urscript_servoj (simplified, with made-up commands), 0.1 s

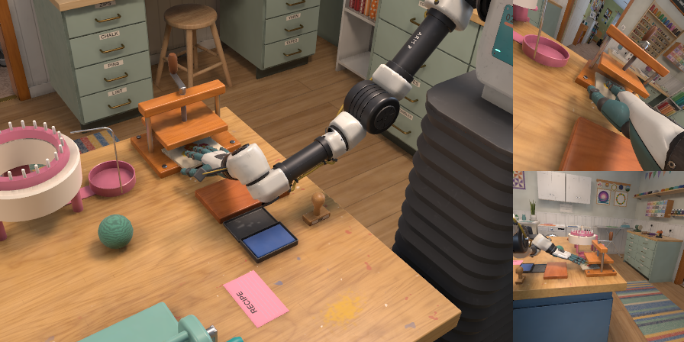R joints 35 3 38 -49 -78 109, 534 -400 3, 6 -23 -97, -11 -97 23, 49, tips 68 87 86, 34 146 94, 6 157 97, -23 148 93, -49 124 82. Torso joints 462. Camera 1086 591 946, -45 -64 -62, -83 56 2
servoj([0.6077, 0.0516, 0.6640, -0.8617, -1.3613, 1.9020])
rq_move(125)
set_thumb([0.068, 0.087, 0.086])
set_index([0.034, 0.146, 0.094])
set_middle([0.006, 0.157, 0.097])
set_ring([-0.023, 0.148, 0.093])
set_little([-0.049, 0.124, 0.082])
set_torso([0.462])

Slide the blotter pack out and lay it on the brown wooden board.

servoj([0.6326, 0.0869, 0.5790, -0.8661, -1.3038, 1.9332])
rq_move(126)
set_thumb([0.068, 0.087, 0.087])
set_index([0.034, 0.146, 0.093])
set_middle([0.006, 0.157, 0.098])
set_ring([-0.023, 0.148, 0.094])
set_little([-0.049, 0.123, 0.082])
